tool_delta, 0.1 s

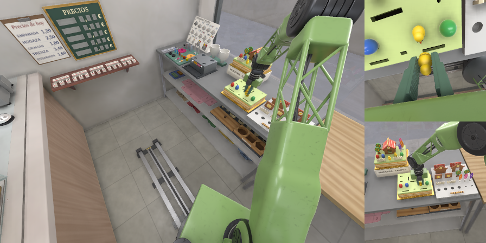R 479 662 786, 0 100 -1, 58 -1 -82, 23. Camera 760, 0 79 62, 100 0 0

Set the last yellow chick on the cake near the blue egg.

R500460509501500500498
